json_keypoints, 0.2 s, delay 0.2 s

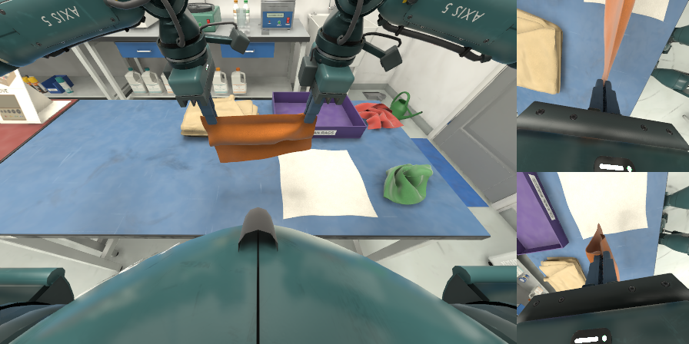R 440 -114 246, 15 6 -99, -99 0 -15, 4. L 436 103 246, 15 -6 -99, -99 0 -15, 3. Base. Head 0 52. Camera 104 0 467, 62 0 -78, 0 -100 0
{"right": {"points": [422.5, -120.6, 364.9, 452.0, -113.8, 248.2, 428.5, -113.8, 244.7]}, "left": {"points": [417.7, 110.4, 363.9, 424.8, 102.7, 243.8, 447.0, 102.7, 247.2]}, "base": [0.0, 0.0, 0.000], "head": [-0.001, 0.899]}

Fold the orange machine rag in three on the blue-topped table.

{"right": {"points": [423.2, -121.1, 365.2, 453.4, -114.8, 248.5, 428.2, -114.8, 244.8]}, "left": {"points": [418.4, 111.2, 363.7, 424.6, 104.1, 243.4, 448.6, 104.2, 247.1]}, "base": [-21.5, 57.1, 0.000], "head": [-0.004, 0.899]}
